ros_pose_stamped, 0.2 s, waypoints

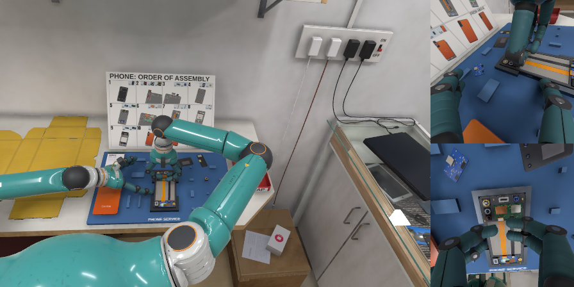R 484 -208 35, 0 -1 -100, -12 -99 1, 12, tips 0 -15 129, 12 14 131, -12 14 131. L 502 -126 37, 42 -76 -49, -91 -39 -17, 126, tips 0 75 145, 12 -74 147, -12 -74 147. Base. Camera -247 -166 849, 73 -21 -65, -19 -98 11
right_pose: {position: {x: 0.4840, y: -0.2080, z: 0.0345}, orientation: {x: 0.998, y: -0.059, z: -0.001, w: 0.005}}
right_gripper: {position: 0.0119}
right_thumb: {thumb_x: 0.0000, thumb_y: -0.0153, thumb_z: 0.1294}
right_index: {index_x: 0.0115, index_y: 0.0137, index_z: 0.1306}
right_middle: {middle_x: -0.0115, middle_y: 0.0137, middle_z: 0.1307}
left_pose: {position: {x: 0.5023, y: -0.1257, z: 0.0366}, orientation: {x: 0.698, y: -0.510, z: 0.456, w: 0.212}}
left_gripper: {position: 0.1261}
left_thumb: {thumb_x: 0.0000, thumb_y: 0.0745, thumb_z: 0.1454}
left_index: {index_x: 0.0115, index_y: -0.0740, index_z: 0.1466}
left_middle: {middle_x: -0.0115, middle_y: -0.0740, middle_z: 0.1466}
base: {forward: 0.0000, left: 0.0000, turn_left: 0.000}

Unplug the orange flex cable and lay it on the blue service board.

right_pose: {position: {x: 0.4837, y: -0.2094, z: 0.0235}, orientation: {x: 0.998, y: -0.057, z: -0.002, w: 0.006}}
right_thumb: {thumb_x: 0.0000, thumb_y: -0.0155, thumb_z: 0.1296}
right_index: {index_x: 0.0115, index_y: 0.0135, index_z: 0.1310}
right_middle: {middle_x: -0.0115, middle_y: 0.0135, middle_z: 0.1311}
left_pose: {position: {x: 0.5019, y: -0.1295, z: 0.0333}, orientation: {x: 0.700, y: -0.508, z: 0.459, w: 0.204}}
left_thumb: {thumb_x: 0.0000, thumb_y: 0.0763, thumb_z: 0.1447}
base: {forward: -0.0002, left: -0.0001, turn_left: 0.000}
